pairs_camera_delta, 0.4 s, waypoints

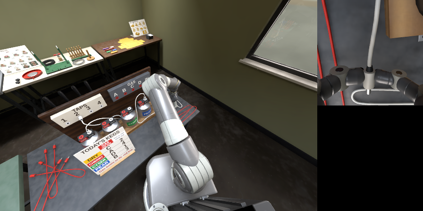R 126 -4 1091, -2 64 77, -53 -66 54, 11, tips 0 -19 156, 30 95 176, 0 15 159, -30 107 171. Base. Camera 1668, 0 -64 -77

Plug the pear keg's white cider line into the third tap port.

position x=-1 y=+29 z=-141 rotation rx=-1.5 ry=+0.8 rz=-0.6 grip=-11 thumb thumb_x=+0 thumb_y=+12 thumb_z=-7 index index_x=+0 index_y=+0 index_z=+0 middle middle_x=+0 middle_y=-20 middle_z=-12 ring ring_x=+0 ring_y=+1 ring_z=+0
